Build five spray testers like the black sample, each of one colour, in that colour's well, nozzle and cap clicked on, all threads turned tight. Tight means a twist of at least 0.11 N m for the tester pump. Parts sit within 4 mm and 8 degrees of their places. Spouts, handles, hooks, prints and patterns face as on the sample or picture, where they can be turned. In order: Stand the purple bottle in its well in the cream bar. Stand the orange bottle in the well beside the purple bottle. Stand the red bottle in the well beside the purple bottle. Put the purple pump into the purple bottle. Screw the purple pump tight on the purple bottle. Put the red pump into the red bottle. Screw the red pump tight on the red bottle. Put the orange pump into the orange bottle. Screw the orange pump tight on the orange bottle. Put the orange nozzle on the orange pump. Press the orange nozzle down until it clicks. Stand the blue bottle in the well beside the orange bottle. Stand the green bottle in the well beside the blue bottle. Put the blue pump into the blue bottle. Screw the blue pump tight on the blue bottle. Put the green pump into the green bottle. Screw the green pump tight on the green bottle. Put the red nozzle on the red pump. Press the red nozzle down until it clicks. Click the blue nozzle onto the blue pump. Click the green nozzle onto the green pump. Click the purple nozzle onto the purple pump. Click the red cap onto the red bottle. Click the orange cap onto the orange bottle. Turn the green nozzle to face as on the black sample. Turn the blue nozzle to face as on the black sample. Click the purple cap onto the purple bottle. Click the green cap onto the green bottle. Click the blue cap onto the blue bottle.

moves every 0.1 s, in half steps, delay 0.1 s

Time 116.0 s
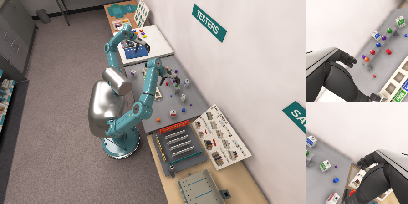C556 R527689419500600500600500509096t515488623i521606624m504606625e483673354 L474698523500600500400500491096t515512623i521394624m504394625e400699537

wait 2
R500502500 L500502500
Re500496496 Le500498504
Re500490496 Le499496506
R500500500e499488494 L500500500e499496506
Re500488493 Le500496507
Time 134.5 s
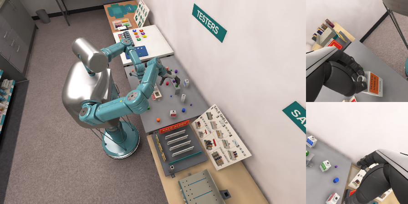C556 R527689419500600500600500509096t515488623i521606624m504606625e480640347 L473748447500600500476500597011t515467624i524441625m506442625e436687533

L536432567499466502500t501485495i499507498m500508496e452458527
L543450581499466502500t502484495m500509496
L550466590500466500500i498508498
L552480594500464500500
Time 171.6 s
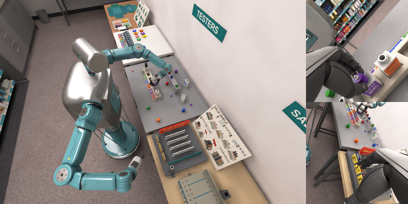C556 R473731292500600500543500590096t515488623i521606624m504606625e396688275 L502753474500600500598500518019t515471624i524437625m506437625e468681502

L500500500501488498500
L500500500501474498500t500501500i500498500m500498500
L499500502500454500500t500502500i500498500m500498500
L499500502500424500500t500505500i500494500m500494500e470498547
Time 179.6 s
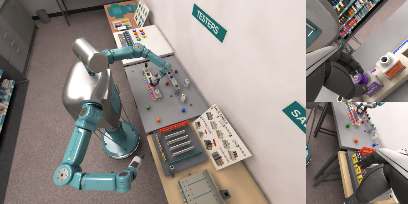C556 R473731292500600500543500590096t515488623i521606624m504606625e396688275 L502753474501600501594499534025t514473624i524434626m506434626e467681504

L500500500500396500500t501506500
L500500500500384500500t501504500i499496500e437492581
L500500500498382499500m501499500
L500498500498382499500e421484578
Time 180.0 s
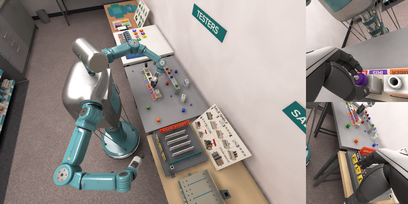C556 R473731292500600500543500590096t515488623i521606624m504606625e396688275 L502754474500600502545499589036t515479624i524428626m506428626e458681517

L499498502498384499500
L500498500498398499500
L500500500498414499500e461464528
L500500500500424500500
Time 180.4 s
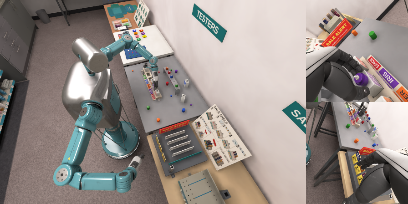C556 R473731292500600500543500590096t515488623i521606624m504606625e396688275 L502754474499600501468499595036t515479624i524428626m507428626e443678530

L498498499500434500500
L497500498498444499500e485484509
L499500497498446499500e481512512
L501500498499444502500e477530514
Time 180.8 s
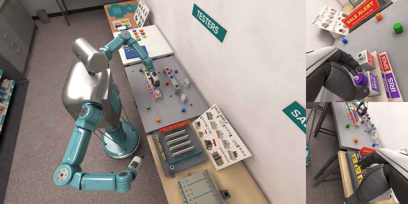C556 R473731292500600500543500590096t515488623i521606624m504606625e396688275 L501754474499600501429499571036t515479624i524428626m507428626e439670533

L502498501500438500500
L502500501501426498500
L503500502501414498500e516526489
L504500500501400498500
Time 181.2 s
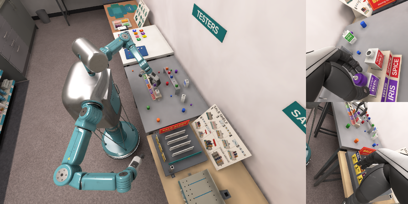C556 R473731292500600500543500590096t515488623i521606624m504606625e396688275 L501754474499600500407499536036t515479624i524428626m507428626e436677534

L503498499501390498500
L501500498501382498500e573534444
L500500500501382498500
L500500500500400500500e566522435
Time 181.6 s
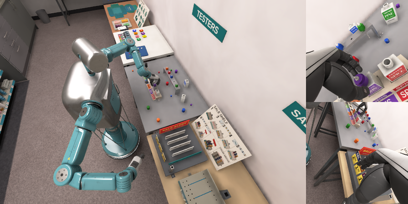C556 R473731292500600500543500590096t515488623i521606624m504606625e396688275 L502753474500600500408499460036t515479624i524428626m507428626e447683527

L498502499502426501500
L500500500502456501500
L498500499502482501500
hold
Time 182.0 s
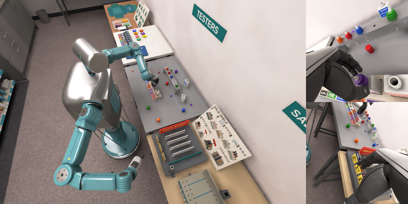C556 R473731292500600500543500590096t515488623i521606624m504606625e396688275 L502753474500600500445500416036t515479624i524428626m507428626e457687517

hold
L500500500500502500500t500499500i500502500m500502500
L502500501500506500500t500495500i500505500m500506500
L502500501500506500500i500505500
L500500500500506500500t500495500i500506500m500506500
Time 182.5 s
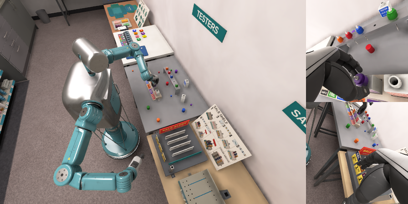C556 R473731292500600500543500590096t515488623i521606624m504606625e396688275 L502753474500600500444500417033t515478624i524430626m507430626e457687516

L499500497500508500500t500496500i500506500m500506500
L500500500500512500500t500496500i500506500m500506500
L500500500499522502500t500501500i500506500m500501499
L500502500499534502500t500496499i500502499m500503498
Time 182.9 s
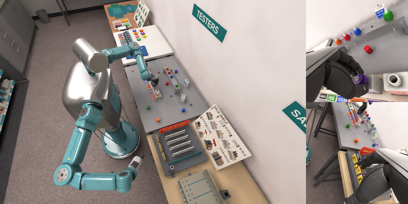C556 R473731292500600500543500590096t515488623i521606624m504606625e396688275 L502753474500600500439500421023t515474625i524436626m507436626e456687518

L500502500500550500500t500489497i499504498m499505497
L500502500498564499500t501482495i499506497m499508497
L500500500498570499500t501482495i499507498m499508497e454476544
L497500501500570500500
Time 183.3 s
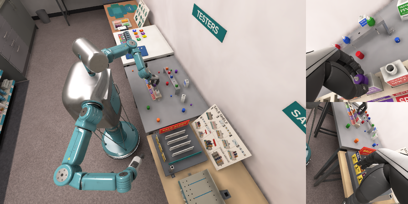C556 R473731292500600500543500590096t515488623i521606624m504606625e396688275 L502753474500600500416500446021t516473624i524437625m506437625e450685524

L498500499500570500500i499508498
L500500500498570499500
L500500500497570501500
L500500500499572502500e472474518
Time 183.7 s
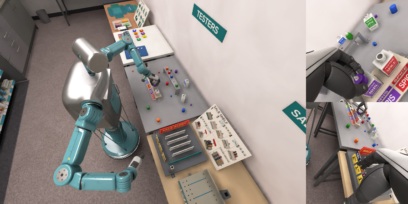C556 R473731292500600500543500590096t515488623i521606624m504606625e396688275 L502754474500600500400500495020t516472624i524438625m506437625e440681532

L500500500499572502500
L498500499500570500500
L500500500500564500500
L500500500500558500500e518468490
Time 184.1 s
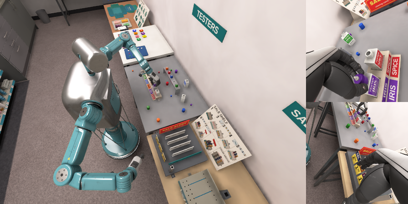C556 R473731292500600500543500590096t515488623i521606624m504606625e396688275 L502754474499600500411499546020t516472624i524438625m506437625e436675534

L502500501500552500500
L502500501500552500500e507504497
L500500500500554500500
L498502499500562500500
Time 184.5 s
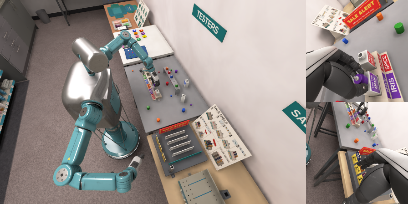C556 R473731292500600500543500590096t515488623i521606624m504606625e396688275 L502754474500600501436499577020t516472624i524438625m506437625e439672533

L498500499500568500500
L498500499499570502500
L500500500498572499500
L500500500498572499500e548514464
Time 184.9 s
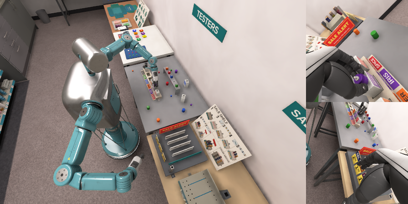C556 R473731292500600500543500590096t515488623i521606624m504606625e396688275 L502754474499600500478500598020t516472624i524438625m506437625e443678530

L500500500500572500500
L501500498503572499500
L500500500501572498500
L500500500500570500500
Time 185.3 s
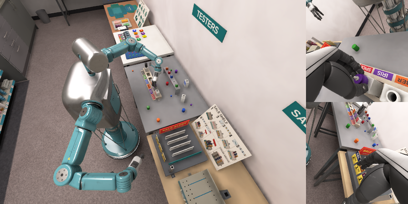C556 R473731292500600500543500590096t515488623i521606624m504606625e396688275 L502754474500600500530500595020t516472624i524438625m506437625e452681522

L500500500502570501500e545500448
L500500500502570501500
L500500500501570498500
L500502500500570500500e534494450
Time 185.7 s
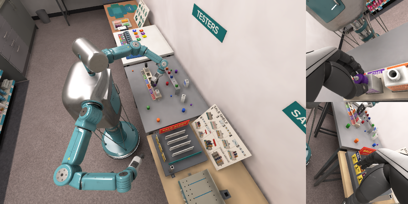C556 R473731292500600500543500590096t515488623i521606624m504606625e396688275 L502754474499600500574501567020t516472624i524438625m506437625e462682512

L500502500500568500500
L501500498501556498500
L500500500501538498500
L500500500500520500500
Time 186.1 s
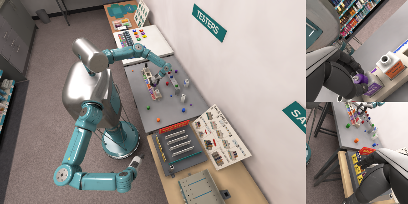C556 R473731292500600500543500590096t515488623i521606624m504606625e396688275 L502754474500600500597500526020t516472624i524438625m506437625e467682503

hold
hold
L500500500500496500500t500485496m500507498e501492498
L500500500500494500500t500493498i499504499m500503499e500492500
